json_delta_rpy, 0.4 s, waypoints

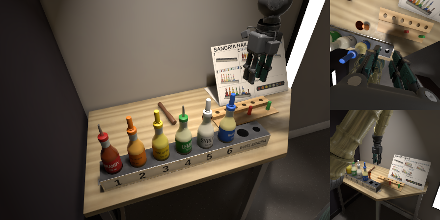R 555 -301 284, 1 1 -100, -30 -95 -2, 34. Camera 208 276 623, 68 -40 -61, -55 -84 -6

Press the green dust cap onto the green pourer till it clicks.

{"arm": {"position": {"x": 11.6, "y": -84.8, "z": -53.3}, "rotation": {"roll": -0.5, "pitch": -0.1, "yaw": -0.1}}}
